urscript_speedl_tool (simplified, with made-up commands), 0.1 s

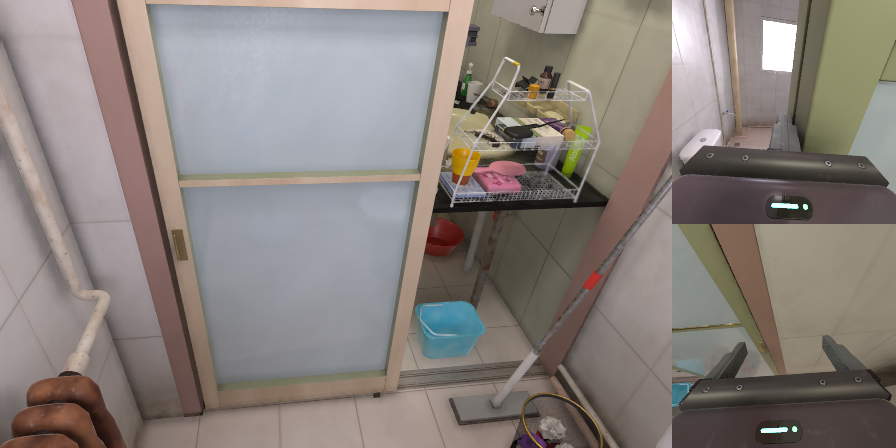R -591 360 1251, 11 57 -82, -99 0 -14, 109. L 320 211 1116, -1 -1 -100, -100 0 1, 0. Camera 1556, 2 56 83, 100 -4 0

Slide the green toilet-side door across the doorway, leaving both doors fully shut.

right: speedl(in_tool([0.000, 0.001, 0.000, 0.00, 0.00, 0.00]), a=5)
right: rq_move(2)
left: speedl(in_tool([0.000, 0.013, 0.003, 0.00, 0.00, 0.00]), a=5)
left: rq_move(243)
